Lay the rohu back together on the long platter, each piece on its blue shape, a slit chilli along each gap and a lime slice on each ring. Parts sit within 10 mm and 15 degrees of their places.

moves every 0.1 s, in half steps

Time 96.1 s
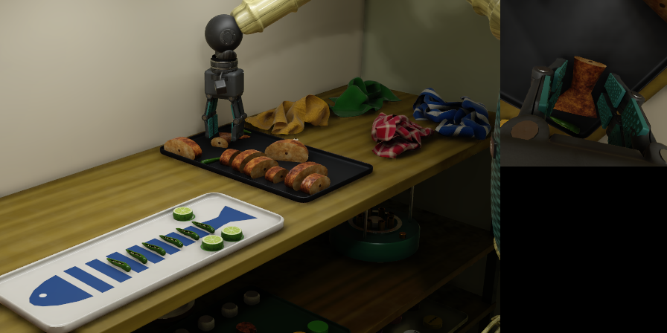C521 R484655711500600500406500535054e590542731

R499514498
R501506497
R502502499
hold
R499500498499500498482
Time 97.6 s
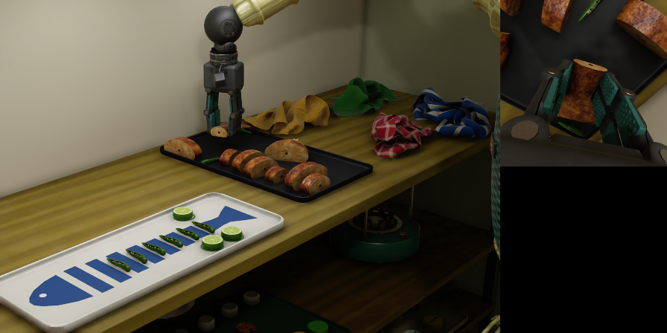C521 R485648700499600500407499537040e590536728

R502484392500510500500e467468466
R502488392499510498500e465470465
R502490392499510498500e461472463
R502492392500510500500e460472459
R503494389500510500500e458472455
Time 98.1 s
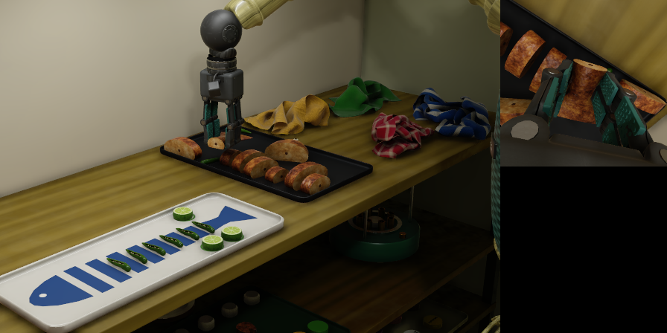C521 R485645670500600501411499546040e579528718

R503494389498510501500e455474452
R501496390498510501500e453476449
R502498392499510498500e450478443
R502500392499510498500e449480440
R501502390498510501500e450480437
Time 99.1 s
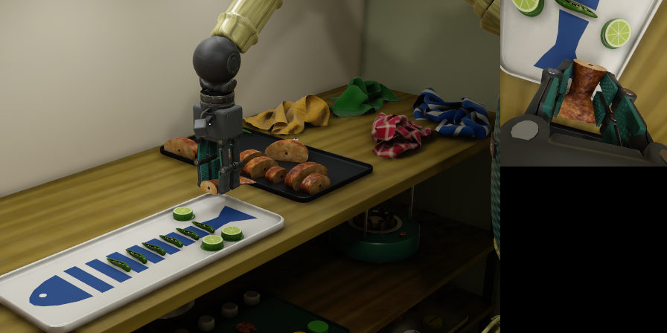C521 R486646610500600501422500562040e551517682

R501518425498508501500
R501520449500506500500
R500518471500504500500
R499510487
hold
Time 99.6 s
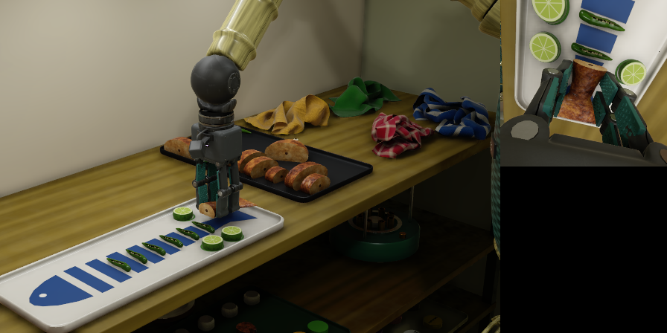C521 R486651597500600500425500566040e545517671

hold
hold
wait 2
R501500502
hold
hold
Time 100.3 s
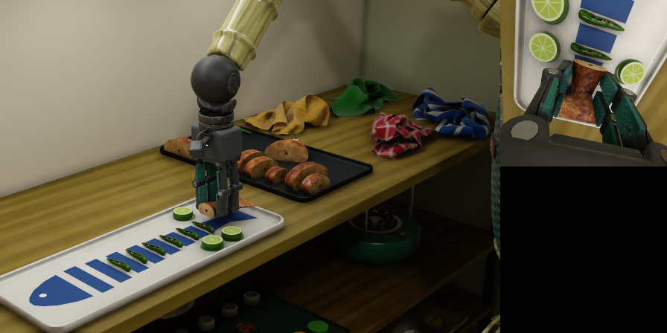C521 R486651598500600500425500566040e545517671

hold
R500510500
R499522498e490516502
R499524498e490518502
R500516500e493510499
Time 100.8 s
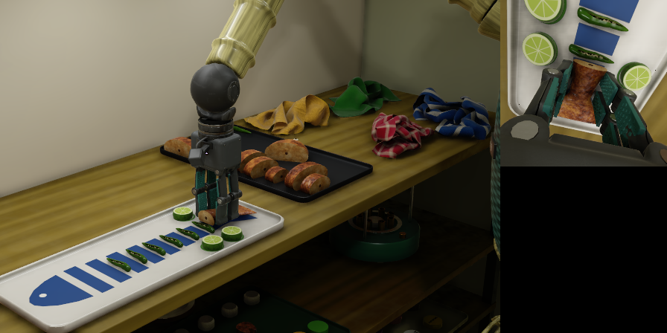C521 R486655598500600500425500566040e543520671

R500508500e497504497
R500504500500500500511e497504499
Re500502500
R500500500
hold
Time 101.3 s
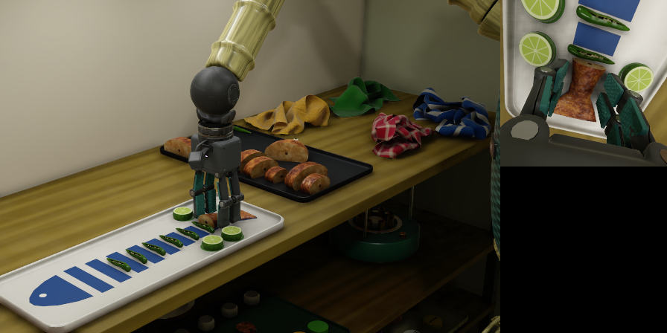C521 R486656598500600500425500566051e543520671

hold
R502488499
R500474500
R500462500
R503460503
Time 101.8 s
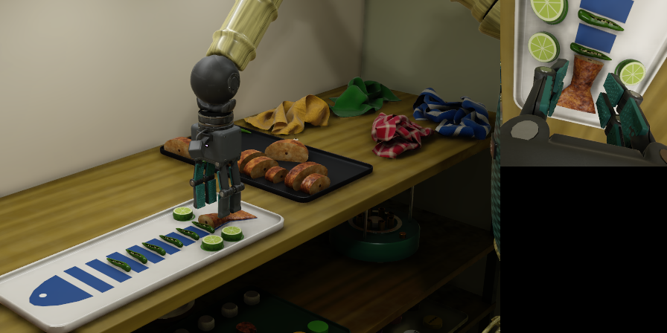C521 R486650598500600500425500566051e545518671

R513464525
R527468549e542480549
R539476572500502500500e552484567
R544484588500504500482e560486574
R547492591500504500500e564490574
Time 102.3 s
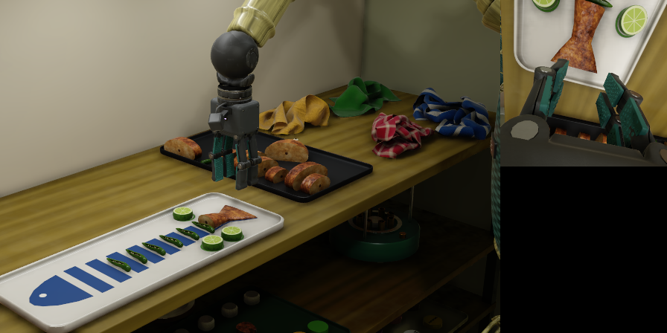C521 R495643615499600500426500568046e557512685

R548494592500504500500e568494573
R548496592499504498500e569498570
R548500592501504497500e568500568
R548502592502504499500e572504566
R544504588502504499500e570508563
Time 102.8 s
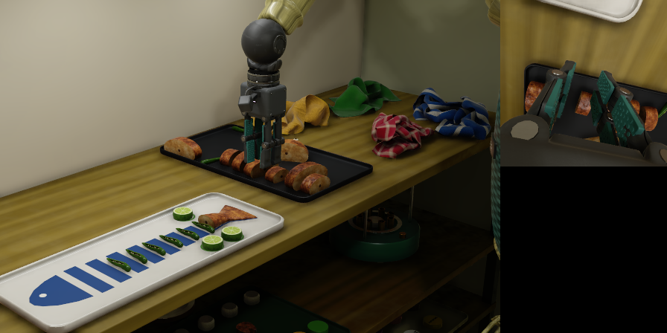C521 R508643641499600499429500570033e577512705

R540506579502504499500
R532508562502504499500
R521510541
R511508524
R505504511
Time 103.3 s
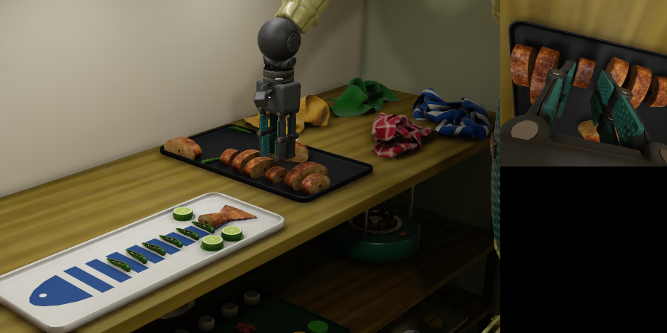C521 R515645654500600500431500572033e589514715

hold
R500500500
hold
R499502498
R501514497500502500500e493510503
R505528496
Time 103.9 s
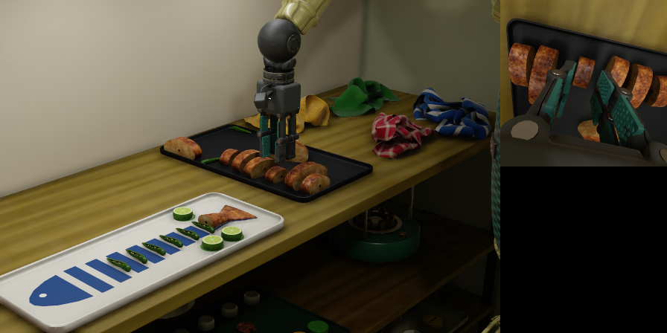C521 R515647654500600500431500572033e588515715

R503534497
R501532497
R500524500
R500514500
R500506500
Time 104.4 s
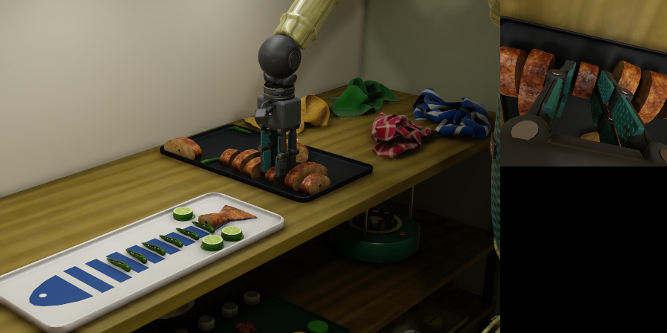C521 R515654654500600500431500573033e584517714

hold
R499502498
R499500498500500500487
hold
hold
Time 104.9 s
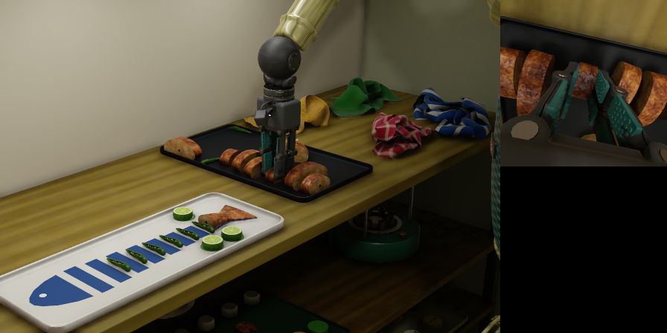C521 R515655654500600500431500573024e583517714

R502500499
R502498499
R502484499
R500468500e521494508
R499456498
R499452494500502500500
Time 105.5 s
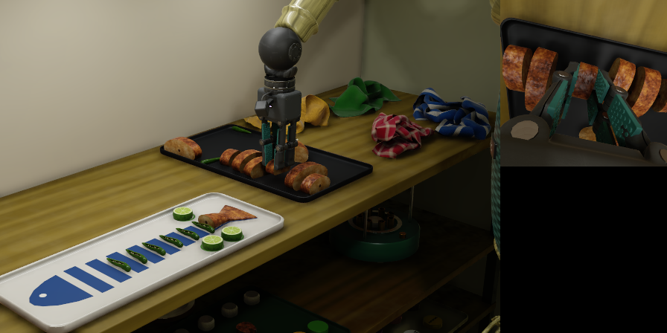C521 R515649654500600500431500573023e587516715

R486462473500516500500
R471476450500530500500e461476458
R462488436501538497500e445476446
R461494432499540498500e441478437
R463496433498538501500e444480435
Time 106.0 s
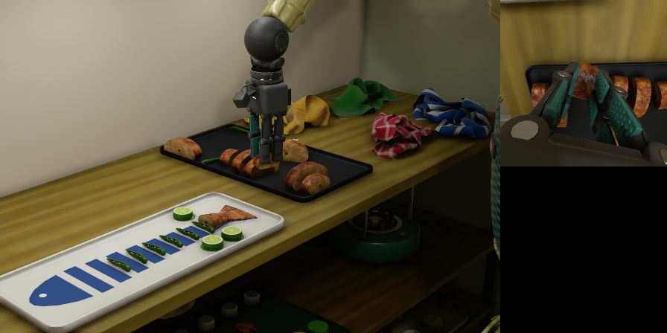C521 R508643641501600500453500588023e578509703

R462494434501538502500e446480434
R461496432501538502500e448484433
R461500432500540500500
R463500433498538501500
R461500432498538501500
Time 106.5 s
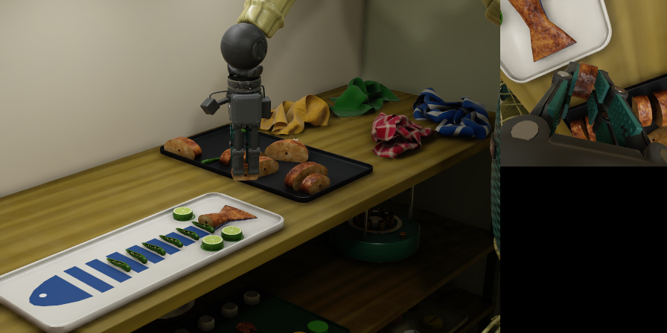C521 R497642622500600500488500599023e564504684

R461500432500538500500e455494430
R461502432500538500500e459498433
R461504432498538501500e462496429
R463504433498538501500e465498426
R463506431501540502500e465502428
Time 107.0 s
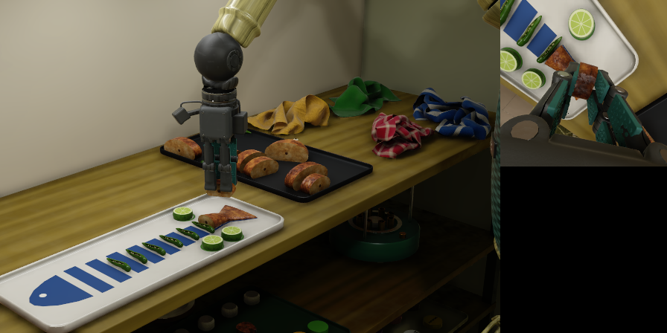C521 R486643604500600500525500597023e552503663

R462508434501538502500e466504425
R464510439500538500500e469504426
R469514446500538500500e473508431
R478516462500538500500e482506445
R488514477498536501500e490502458
